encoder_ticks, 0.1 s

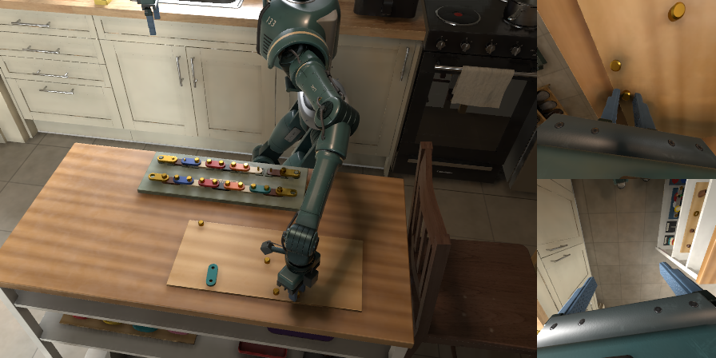R joints 112 33 -99 79 -73 97 -135, 525 -185 269, 0 0 -100, 0 100 0, 110. L joints 56 106 -105 54 -50 61 -107, 92 780 28, 0 0 -100, -67 -75 0, 24. Torso joints 384. Base. Camera 192 1400 1043, -3 -71 -71, -100 5 0
3320,2426,924,2945,1219,3149,514,110,2691,3257,858,2658,1475,2737,836,24,384,0,0,2048

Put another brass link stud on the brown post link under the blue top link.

3320,2426,924,2945,1219,3149,514,110,2693,3252,847,2655,1482,2730,833,24,384,0,0,2048
